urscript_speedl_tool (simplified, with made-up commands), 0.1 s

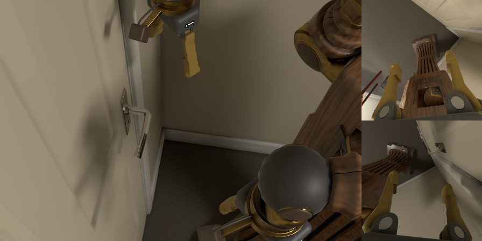R 4 587 489, 2 100 1, -60 1 80, 100. L 126 588 150, 0 100 0, -60 0 80, 100. Camera 1827, 3 87 50, 100 -3 0

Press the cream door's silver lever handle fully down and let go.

right: speedl(in_tool([-0.006, 0.002, -0.003, -0.02, -0.01, 0.01]), a=5)
right: rq_move(0)
left: speedl(in_tool([-0.001, 0.000, -0.006, -0.02, 0.00, -0.01]), a=5)
left: rq_move(0)
